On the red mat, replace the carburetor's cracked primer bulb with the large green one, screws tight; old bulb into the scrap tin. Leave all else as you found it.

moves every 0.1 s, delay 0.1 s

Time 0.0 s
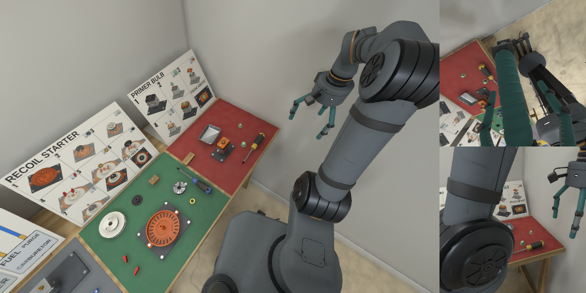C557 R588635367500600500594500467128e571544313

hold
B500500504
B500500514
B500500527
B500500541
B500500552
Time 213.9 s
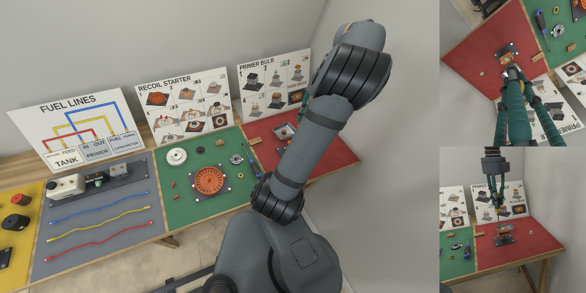C557 R582632367500600500425500434031e554548317

R500499501500440500500
R500500501500440501500
R500500501500441501500
R500500501500440501500
R499500500500440501500
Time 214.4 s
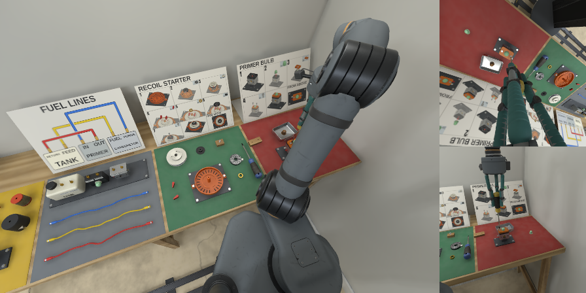C557 R582632368500600500526500404031e556547317

R499500500501440500500
R499499500501440500500
R499499500500440501500e502499500
R499500500500441501500
R498500500500441500500
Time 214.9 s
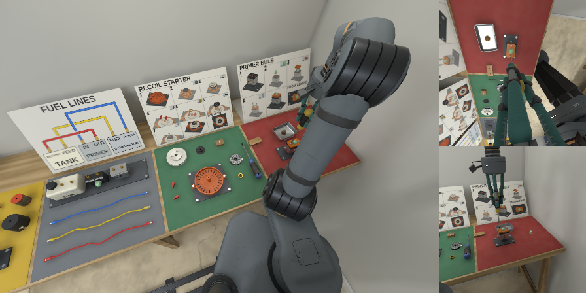C557 R582632368499600501598501481031e558545316

R499500499500440499500
R500500499500440500500
R500500499500440501500
R500500499500440501500
R500499499500440500500
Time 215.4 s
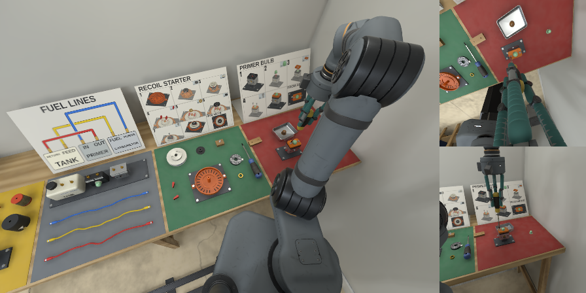C557 R582632368500600500559500581031e561544314

R500500499500441500500
R500505499500445500500
R501509499500456501500
R500506499500491500500
R499503500500528500500
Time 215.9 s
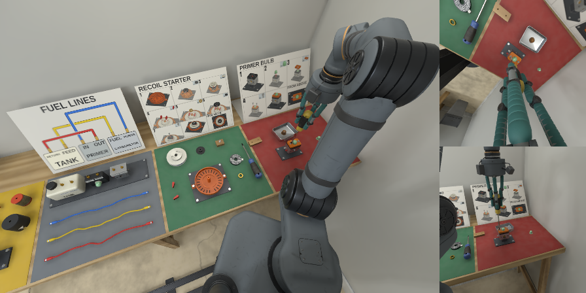C557 R582634367500600500487500599031e564544314

R499502501500550500500
R500502502499558500500
R500502502500561500500e490504505
R500502501500562500500
R500502501500561499500
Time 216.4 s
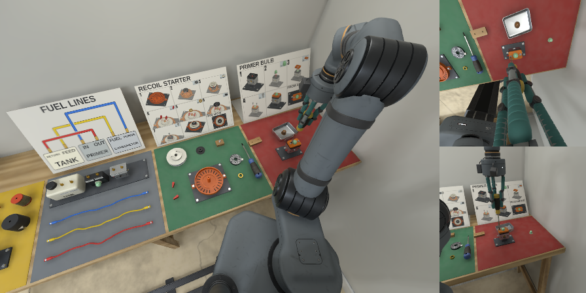C557 R582633368500600500578500563031e560544315

R501502501500561500500
R501502501500561500500
R501502501500562500500
R501502501500562500500
R501502500500561500500
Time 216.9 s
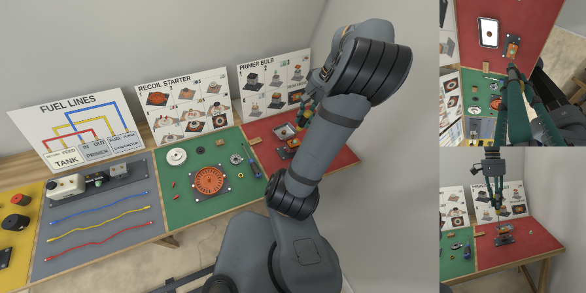C557 R582633368500600500591500458031e558546317

R501502500500561500500
R501502500500562500500
R501502500499562500500
R500502499499561499500
R500502499500562499500
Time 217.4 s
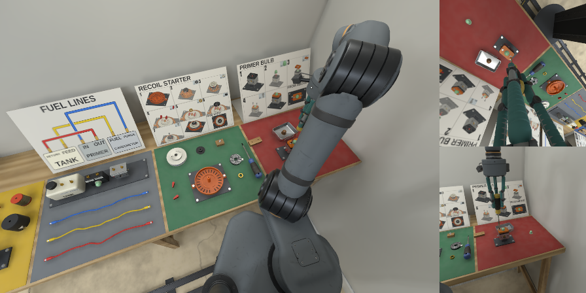C557 R583633368500600500501500400031e556547318

R500502498500561499500
R500502499500561500500
R500502499499561500500
R499502499499557500500
R499502499500549500500
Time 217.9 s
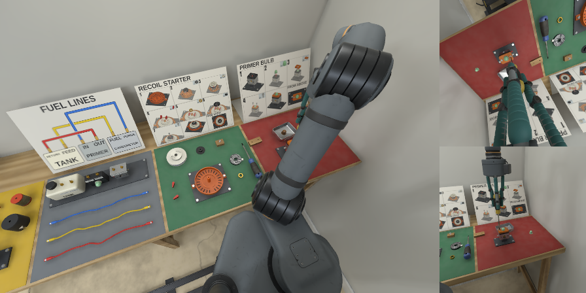C557 R583633367500600500412500453031e554548318

R499502499500529500500
R500502500500512500500
hold
hold
R500498500
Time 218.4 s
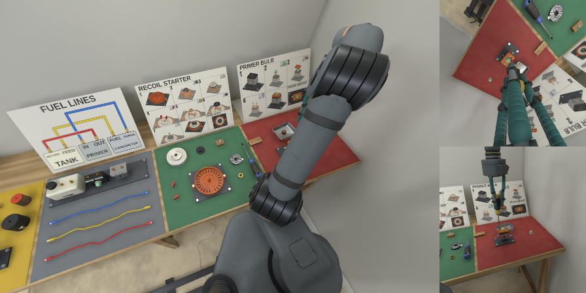C557 R583633367500600500403500477031e554549318

R500494500500497500500
R500494500500481500500e499501501
R500496500500462500500
R500499501500449500500
R501500502500443500500
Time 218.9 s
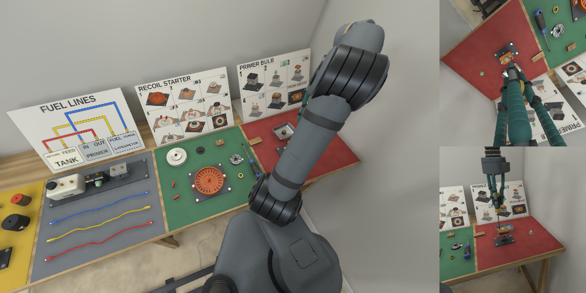C557 R583632367500600500425500434031e554548318

R501500501500441501500
R500499501500440501500
R499500500500440501500
R499500501501440500500
R499500501501440500500
